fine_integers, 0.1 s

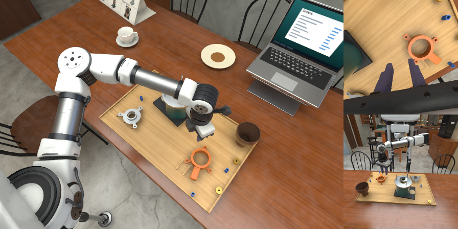R 672 -115 871, 0 0 -100, -43 -90 0, 32. Base. Camera 385 -250 1537, 38 34 -86, 64 -77 -2
67215,-11481,87073,-30637,6888,82,3235,0,0,0

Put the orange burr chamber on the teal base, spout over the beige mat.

65412,-14518,83673,-31384,1327,85,7235,-8,3,0
